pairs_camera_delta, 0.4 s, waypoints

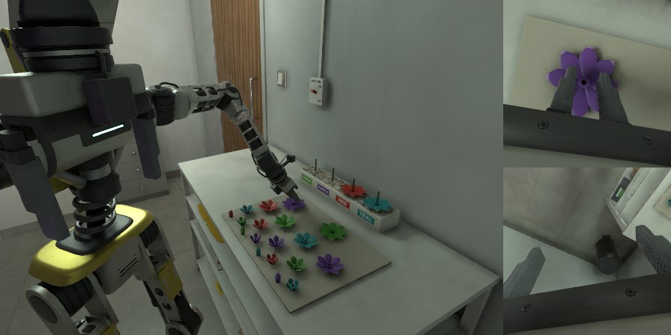R -146 25 282, 5 91 41, 38 -40 83, 110. L 162 114 1035, 53 64 55, 43 36 -83, 25. Base. Camera 583, -5 -91 -41

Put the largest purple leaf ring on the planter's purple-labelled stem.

L: position x=+0 y=+13 z=+7 rotation rx=+0.0 ry=+0.3 rz=+0.2 | base forward=+0 left=+0 turn_left=+0.0
